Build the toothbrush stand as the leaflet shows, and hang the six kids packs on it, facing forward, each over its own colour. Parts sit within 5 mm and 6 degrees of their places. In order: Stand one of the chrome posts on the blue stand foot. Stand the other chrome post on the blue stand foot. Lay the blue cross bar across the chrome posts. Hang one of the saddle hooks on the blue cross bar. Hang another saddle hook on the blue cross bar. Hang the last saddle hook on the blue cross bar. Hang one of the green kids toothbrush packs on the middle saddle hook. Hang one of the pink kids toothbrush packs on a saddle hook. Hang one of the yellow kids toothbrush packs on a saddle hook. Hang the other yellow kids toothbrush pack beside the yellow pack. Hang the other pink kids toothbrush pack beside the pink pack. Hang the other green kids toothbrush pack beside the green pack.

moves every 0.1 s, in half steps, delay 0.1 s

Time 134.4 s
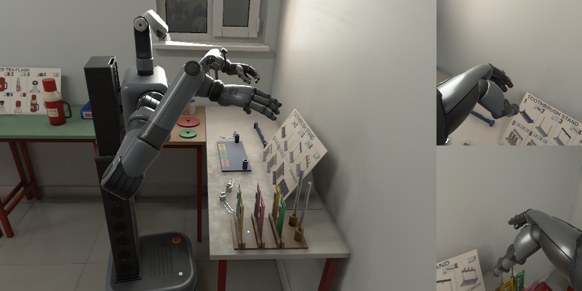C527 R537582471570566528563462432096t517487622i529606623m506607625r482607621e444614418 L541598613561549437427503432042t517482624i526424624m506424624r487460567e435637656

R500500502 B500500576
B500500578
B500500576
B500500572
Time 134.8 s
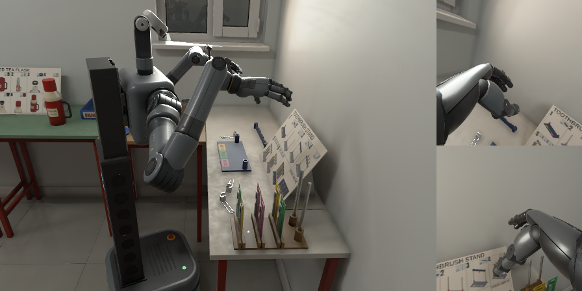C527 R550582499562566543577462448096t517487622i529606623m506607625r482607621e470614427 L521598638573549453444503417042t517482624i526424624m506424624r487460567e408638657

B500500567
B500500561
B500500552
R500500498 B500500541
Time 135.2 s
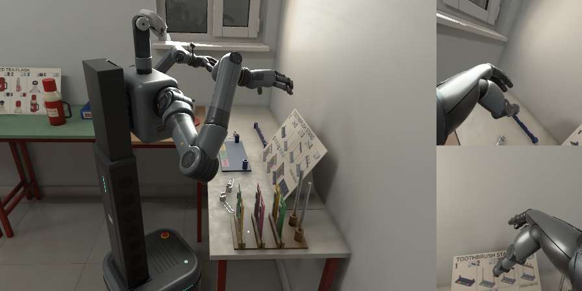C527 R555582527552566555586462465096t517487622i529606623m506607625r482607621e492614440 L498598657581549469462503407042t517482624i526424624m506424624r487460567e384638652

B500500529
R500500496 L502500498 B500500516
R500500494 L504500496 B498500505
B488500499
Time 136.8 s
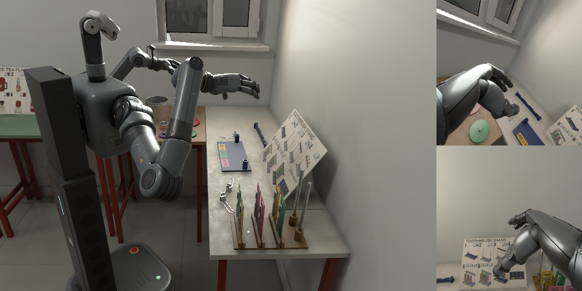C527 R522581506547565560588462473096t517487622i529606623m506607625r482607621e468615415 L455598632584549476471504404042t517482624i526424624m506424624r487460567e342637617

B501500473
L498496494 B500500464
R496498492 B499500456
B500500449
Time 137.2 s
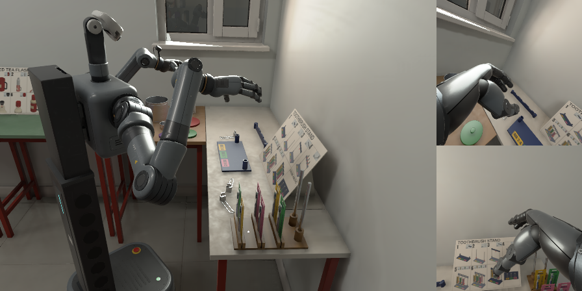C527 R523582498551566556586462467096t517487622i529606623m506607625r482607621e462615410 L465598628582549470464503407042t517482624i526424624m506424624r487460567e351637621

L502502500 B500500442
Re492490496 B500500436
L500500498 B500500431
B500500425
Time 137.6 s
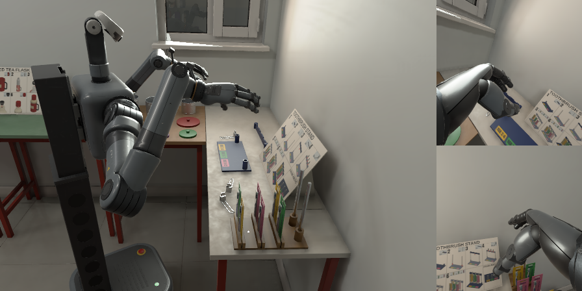C527 R519582475559566546579462452096t517487622i529606623m506607625r482607621e443614398 L484599613576549457449503414042t517482624i526424624m506424624r487460567e370637625

L500498498 B500500422
R500500498 B500500419
B500500418
B500500418
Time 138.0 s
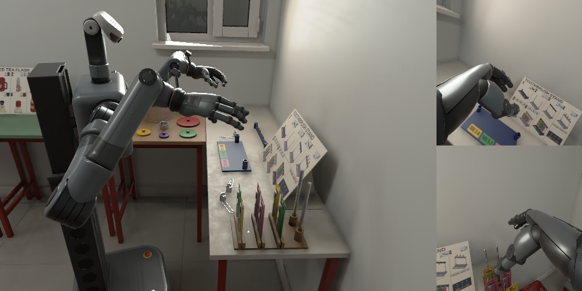C527 R508582445569566531566462435096t517487622i529606623m506607625r482607621e415614388 L506598587564549440430503428042t517482624i526424624m506424624r487460567e398637626

B500500420
B500500423
B500500425
B500500430
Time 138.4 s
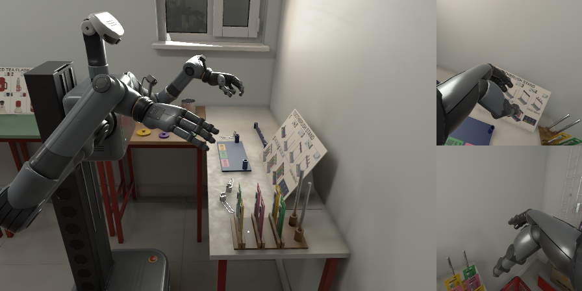C527 R489582417574566514548462421096t517487622i529606623m506607625r482607621e386614385 L521598556547549427415503447042t517482624i526424624m506424624r487460567e426637620

B500500435
R500500502 B500500441
B500500449
L500500502 B500500457
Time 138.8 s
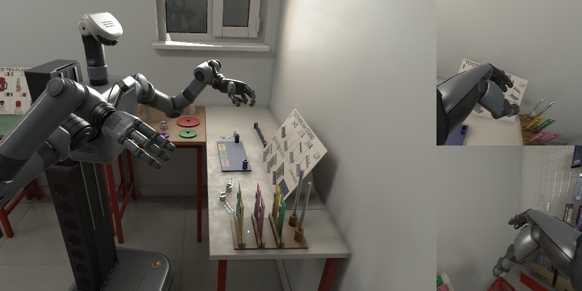C527 R468582399575566499532462413096t517487622i529606623m506607625r482607621e361614388 L528598528532549419406503466042t517482624i526424624m506424624r487460567e448637610

R502498502 B500500465
L500500502 B500500474
Re510506496 L500500502 B500500484
R502500502 L500500504 B500500493
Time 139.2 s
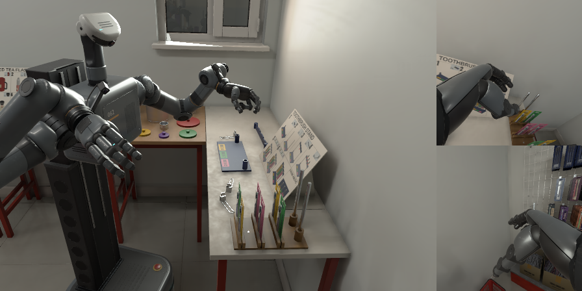C527 R456582390575566490522462410096t517487622i529606623m506607625r482607621e348614391 L530598512522549416403503476042t517482624i526424624m506424624r487460567e459637602

hold
hold
hold
hold
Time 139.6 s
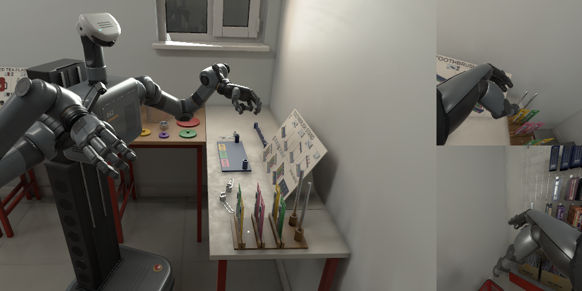C527 R455582390575566489521462410096t517487622i529606623m506607625r482607621e348614391 L530598511521549415403503477042t517482624i526424624m506424624r487460567e460637601

hold
hold
L500498496496500502500
L498492488490502506500e504500496
L497486478480504509500e506498496
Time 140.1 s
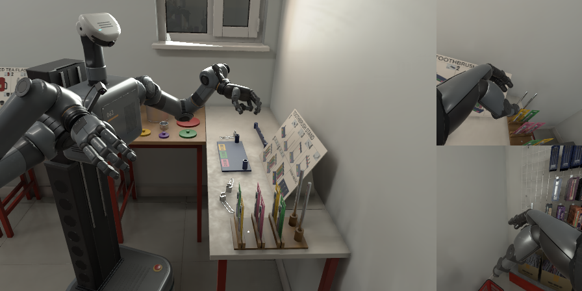C527 R455582390575566489521462410096t517487622i529606623m506607625r482607621e348614391 L530598511521548415403503477042t517482624i526424624m506424624r487460567e460638601

L497480470471506513500e510498494
L497474462463508519500e514498491
L496464456453510524500e517498487
L496458454445512532500e517498485
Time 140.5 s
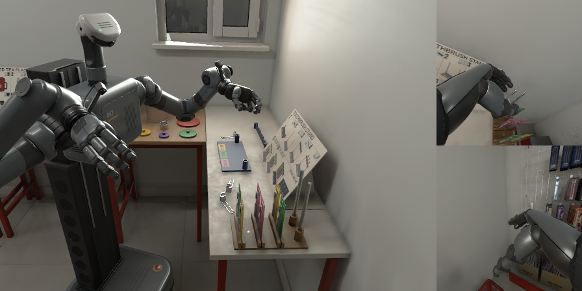C527 R455582390575566489521462410096t517487622i529606623m506607625r482607621e348614391 L529593504513531406402489483042t517482624i526424624m506424624r487460567e462637600

L498450452439512538500e521498481
L502444452434512546500e523496479
L506442456430516555500e525494477
L514438460423518565500e527492477
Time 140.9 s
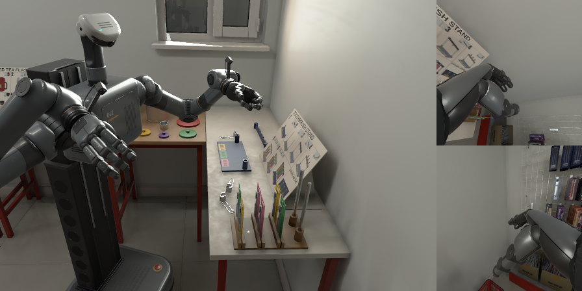C527 R455582390575566489521462410096t517487622i529606623m506607625r482607621e348614391 L528581493501488401409458504042t517482624i526424624m506424624r487460567e467636596

L523438467421518573500e527492473
L535442473421518579500e527490471
L547450478421520587500e529488471
L559462482418522593500e529486469
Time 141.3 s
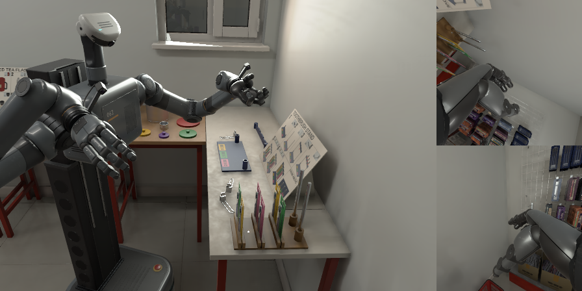C527 R455582390575566489521462410096t517487622i529606623m506607625r482607621e348614391 L533565486509436423445432549042t517482624i526424624m506424624r487460567e474634590

L573472483414522599500e529484465
L583486483410522607500e529484461
L585504483408520605500e528488459
L579526485412514597500e522492461
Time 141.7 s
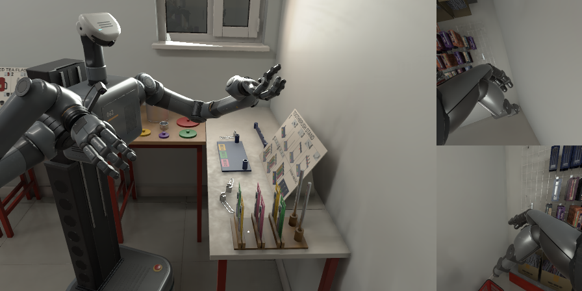C527 R455582390575566489521462410096t517487622i529606623m506607625r482607621e348614391 L550558483556425466503461592042t517482624i526424624m506424624r487460567e480630582

L571550485423504589500e515496463
L563574480431496587500
L557596476441490586500e512500458
L551608476445486584500e512498454
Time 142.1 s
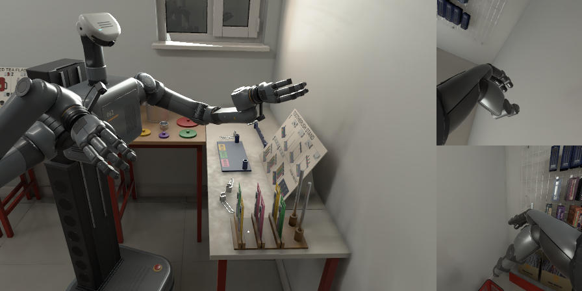C527 R455582390575566489521462410096t517487622i529606623m506607625r482607621e348614391 L567569480595469496513528595042t517482624i526424624m506424624r487460567e484630573

L547608476447480584500e514494448
L543600478445474582500e518486439
L535582477445468576500e519478431
L525566475443464572500e515472425
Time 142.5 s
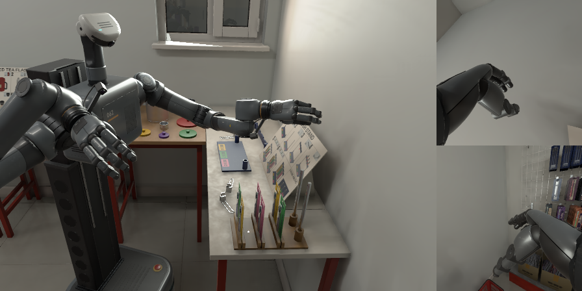C527 R455582390575566489521462410096t517487622i529606623m506607625r482607621e348615391 L578595475594533509472561574042t517482624i526424624m506424624r487460567e487628561

L513554472448462564500e511470424
L501546472454460556500e509468426
L489538472460460551500e505468432
L481532471468464543500e500468442
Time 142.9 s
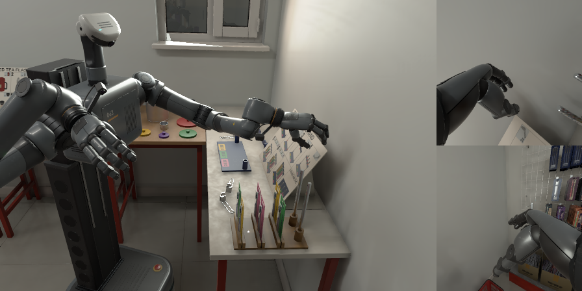C527 R455582390575566489521462410096t517487622i529606623m506607625r482607621e348615391 L581610469562578508425556535042t517482624i526424624m506424624r487460567e490622545

L477528475475468535500e498472452
L475522479481472529500e496478460
L479516485487478522500e497482468
L482512489491484516500e497488476
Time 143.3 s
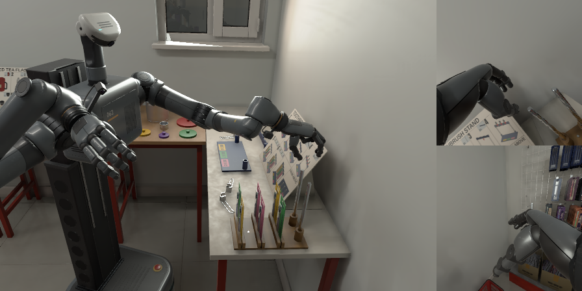C527 R455582390575566489521462410096t517487622i529606623m506607625r482607621e348614391 L576617463536593503407536505042t517482624i526424624m506424624r487460567e490616534

L488508492496490510500e497492484
L494502498498496504500e500496492
L498500500e500500498
Le502498500
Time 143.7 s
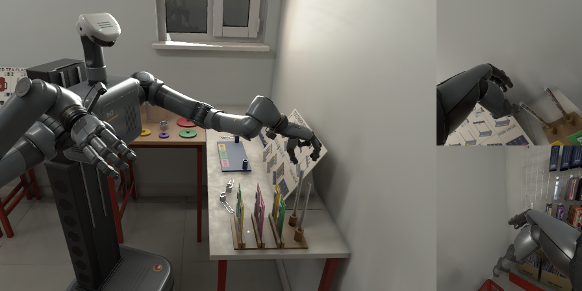C527 R455582390575566489521462410096t517487622i529606623m506607625r482607621e348614391 L573619461528596501404528495042t517482624i526424624m506424624r487460567e489614531

L500500500500500500500
hold
L500512498t500494500i500504500m500504500
L500534492500498502500
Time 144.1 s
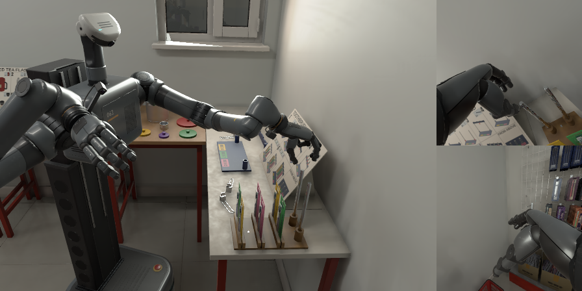C527 R455582390575566489521462410096t517487622i529606623m506607625r482607621e348614391 L573619461528596501404528495042t517482624i526424624m506424624r487460567e489614531

L500550492i500504500m500504500
L500552496t500496500i500504500m500504500
L502552500t499496500i500504500m500504500
L500552500i500504500m500504500
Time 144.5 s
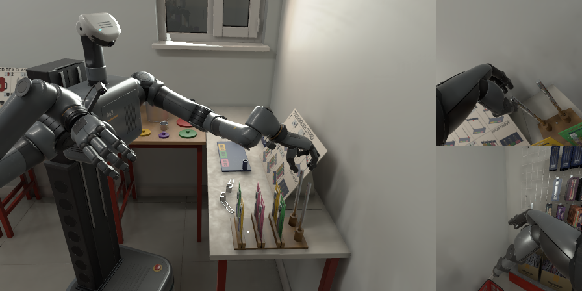C527 R455582390575566489521462410096t517487622i529606623m506607625r482607621e348614391 L573628460527596502404527494031t517476624i526429624m506429624r487460567e488618530

L500546502t500496500i500504500m500504500
L500538500t500496500i500504500m500504500
L500524500t500496500i500504500m500504500
L500510500t500496500i500504500m500504500
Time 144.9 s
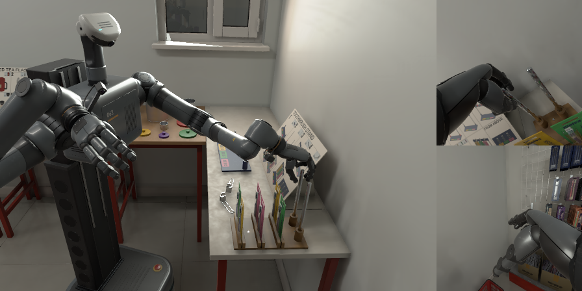C527 R455582390575566489521462410096t517487622i529606623m506607625r482607621e348614391 L573638460527596501404527494021t517472624i525434624m506434624r487460567e486622531

Lt500496500i500504500m500504500
Lt500496500i500504500m500504500
Lt500496500i500504500m500504500
Lt500495500i500505500m500504500
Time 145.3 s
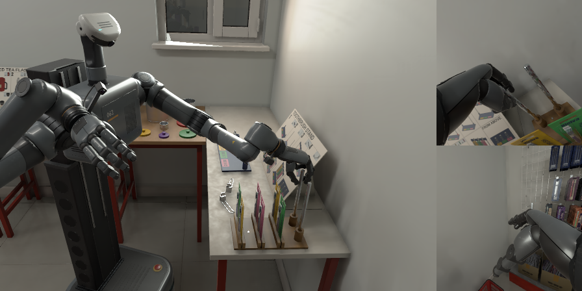C527 R455582390575566489521462410096t517487622i529606623m506607625r482607621e348614391 L573640460527596501404527494011t517467624i525439625m506439624r487460567e486623531

Lt500495500i500505500m500505500
Lt500500499i500505500m500499500
Lt501495498i500502499m500502499
Lt502485495i500505498m500506497r500500498
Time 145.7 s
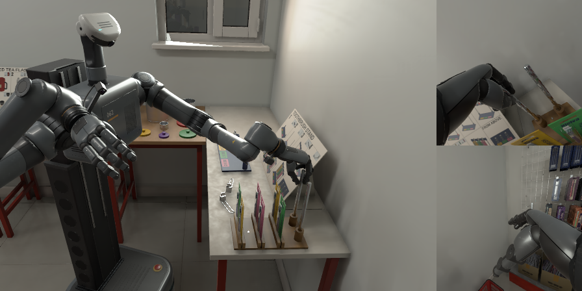C527 R455582390575566489521462410096t517487622i529606623m506607625r482607621e348614391 L573640460527596501404527494006t517465624i524443625m506442625r487460567e486623531

Lt502482494i500506497m500508496r500500497
Lr500500497
L498500500i499507497m500509496r500500497
L498484500r500500497
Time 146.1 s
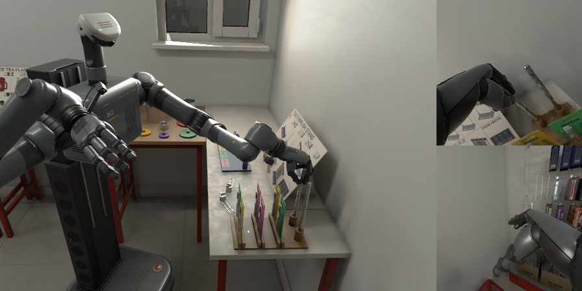C527 R455582390575566489521462410096t517487622i529606623m506607625r482607621e348614391 L573640460527596501404527494002t517461623i524444624m506442624r487460564e486623531

L500454500r500500497
L500428502
L498420504t501483493i499508497m500510495r500500497
L493424520t502481493i499509497m500511495e516472513
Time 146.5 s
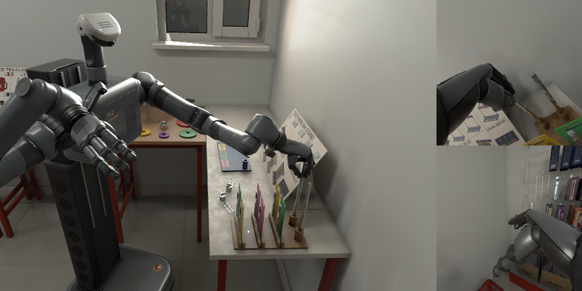C527 R455582390575566489521462410096t517487622i529606623m506607625r482607621e348614391 L573631460527596501404527494002t517461623i524444624m506442624r487460560e487619530

L486440548t502479491i499510496m500512494r500499498
L481456575
L476472595r500499499
L474482605r500499499
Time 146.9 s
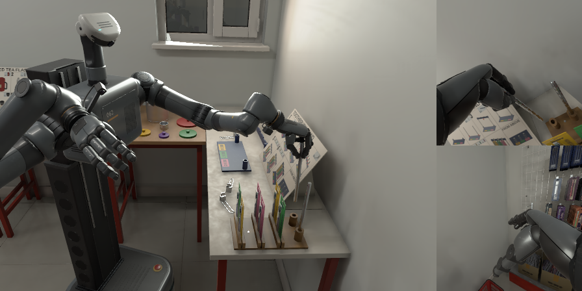C527 R455582390575566489521462410096t517487622i529606623m506607625r482607621e348614391 L570618469527596501404527494001t517461623i524445624m506442624r487459558e490618538

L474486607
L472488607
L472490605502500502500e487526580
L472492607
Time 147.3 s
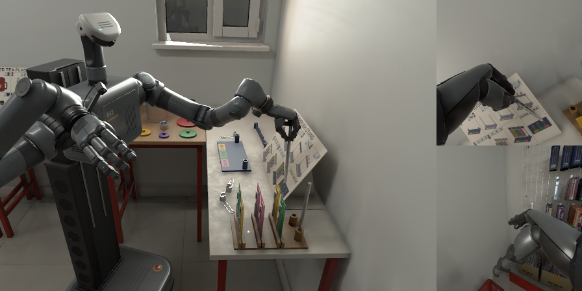C527 R455582390575566490521462410096t517487622i529606623m506607625r482607621e348614391 L564614493528596501404528494000t517461623i524445624m506442624r487458557e489626555

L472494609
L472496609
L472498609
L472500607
